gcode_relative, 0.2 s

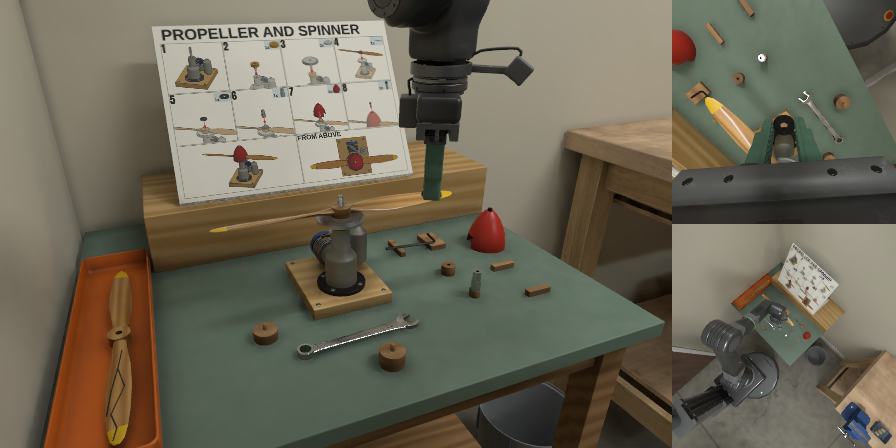R 513 95 182, 0 0 -100, -86 51 0, 24. Base. Camera 17 411 396, 85 -32 -42, -35 -94 -1

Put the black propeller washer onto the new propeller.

G91 G1 X22.4 Y31.6 Z5.1 A0.0 B0.0 C20.2 S0.0
